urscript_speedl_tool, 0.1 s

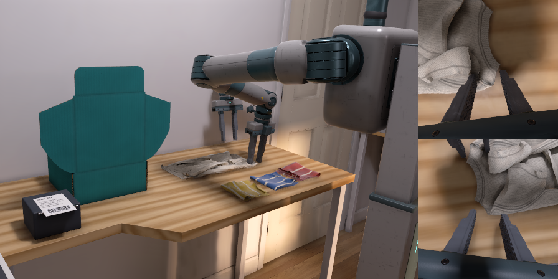R 115 471 1699, 13 97 -21, -93 4 -37, 44. L 219 528 1583, -8 100 2, 75 5 66, 44. Base. Camera 547, 2 27 96, 100 -6 0

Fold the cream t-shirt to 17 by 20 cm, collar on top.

speedl(in_tool([0.000, 0.000, 0.000, 0.00, 0.00, 0.00]), a=5) # right
rq_move(167) # right
speedl(in_tool([0.001, -0.003, 0.013, 0.00, 0.00, 0.00]), a=5) # left
rq_move(167) # left
set_base([0.000, 0.000, 0.00])
